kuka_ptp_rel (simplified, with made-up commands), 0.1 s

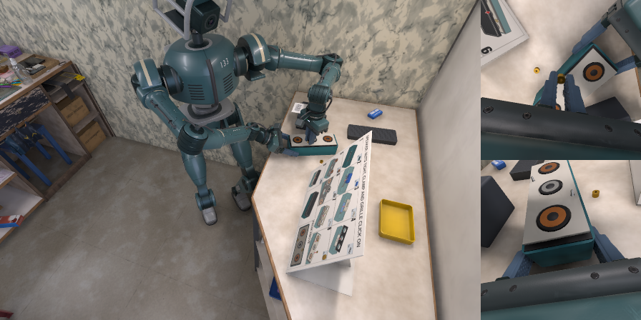R joints 80 -12 -121 97 -1 -42 -79, 328 268 18, 36 81 -47, 91 -41 0, 80. L joints 66 65 -62 117 85 -100 143, 396 288 107, 0 -1 -100, -100 -6 0, 12. Torso joints 340. Base. Camera 987 -227 830, -63 23 -74, 40 91 -6

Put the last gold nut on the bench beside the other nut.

R: GRIP(69.9)
L: PTP_REL {A1 0.16, A2 -1.67, A3 -0.48, A4 -3.06, A5 -1.19, A6 0.25, A7 -12.25}
L: GRIP(8.4)
